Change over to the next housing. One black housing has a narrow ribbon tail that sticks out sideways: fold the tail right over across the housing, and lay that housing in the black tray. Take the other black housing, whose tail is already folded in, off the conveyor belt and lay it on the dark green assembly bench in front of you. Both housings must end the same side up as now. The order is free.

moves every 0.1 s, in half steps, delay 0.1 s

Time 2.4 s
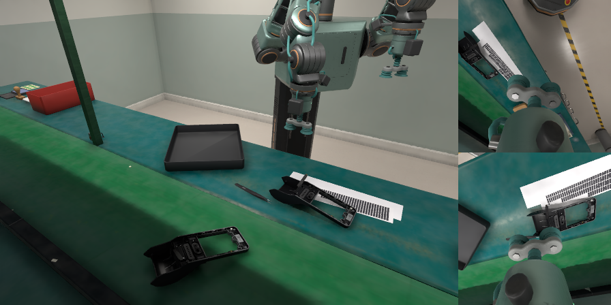C531 R543582417500600500581501441040e555483479 L608552435500600500598500522040e644485500

R500540500e501540499 L500540500e501540499
R500550500e500544497 L500550500e504544496
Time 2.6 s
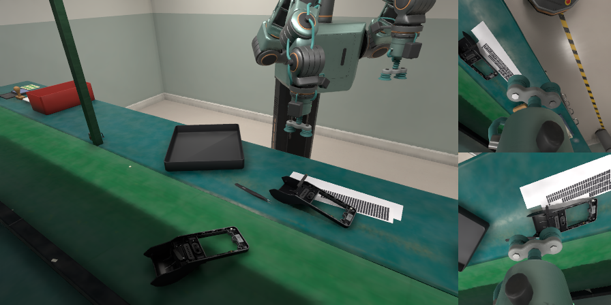C531 R543585417500600500581500441040e556486479 L608555435500600500598500522040e644487499

R500548500e500544497 L500548500e503542497
R500542500e501542499 L500542500e501540499
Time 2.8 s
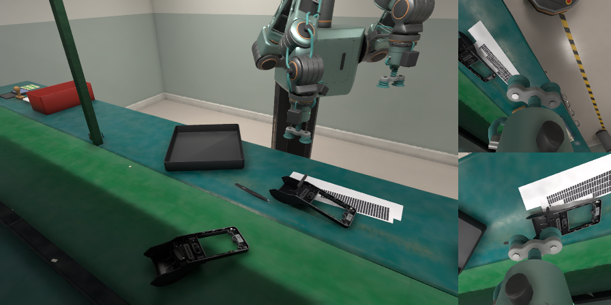C531 R543590417500600500581500441040e556491478 L608560435500600500598500522040e645492499

R500538500e500540500 L501538501e500540500
R501540501e499540501 L501540501e500540500
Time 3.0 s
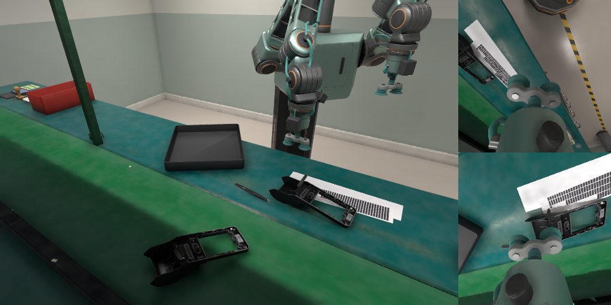C531 R543595417500600500581500441040e556496478 L608565435500600500598500522040e645497499

R500536500e500538503 L500536500e499540501
R500526500e499534507 L500526500e494536506
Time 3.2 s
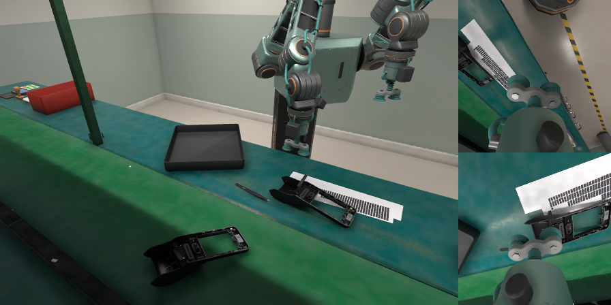C531 R543599417500600500581501441040e556500478 L608570435500600500598500522040e645501499

Re500516506
hold
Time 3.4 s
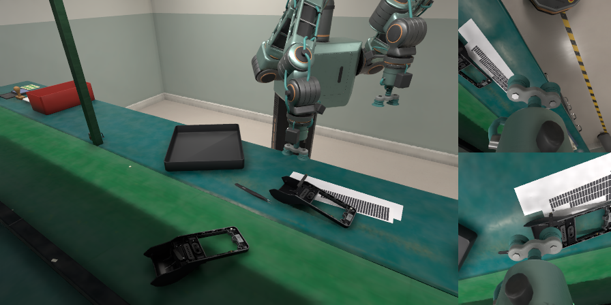C531 R543603417500600501581501441040e556504479 L608573435500600500598500522040e644505499

hold
hold
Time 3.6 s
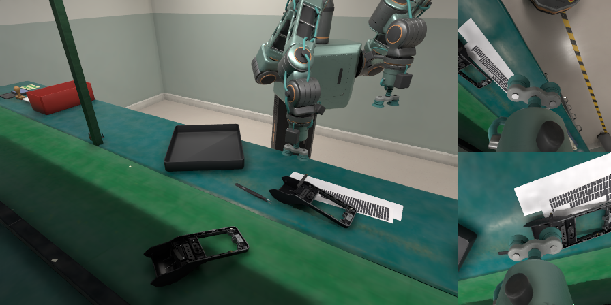C531 R543602417500600500581500441040e556504479 L608573435500600500598500522040e644506500

hold
R517510500
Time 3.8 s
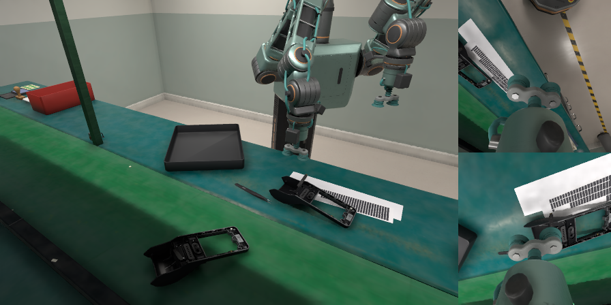C531 R543603417500600500581500441040e556505479 L608573435500600500598500522040e644506499

R535520502
R559532501
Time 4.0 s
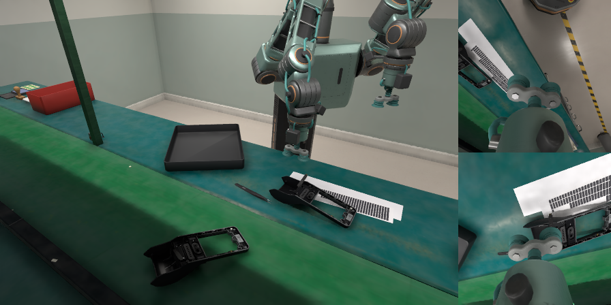C531 R544603417500600500581500441040e557505479 L608573435500600500598500522040e644506499

R572544499
R565554498499500499500
